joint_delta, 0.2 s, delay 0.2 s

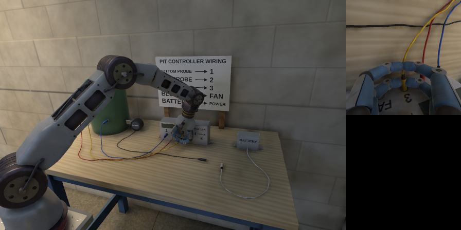R joints 33 48 74 15 68 -128, 872 -301 31, 0 29 -96, 4 96 29, 0, tips 19 -7 130, 18 6 131, -18 10 129, -18 -10 129. Torso joints 350. Base. Camera -8 -601 556, 87 33 -38, 33 -94 -6

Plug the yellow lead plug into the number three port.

R499500499500501501500t500493500i500506499m500503500r500497500 B500500500
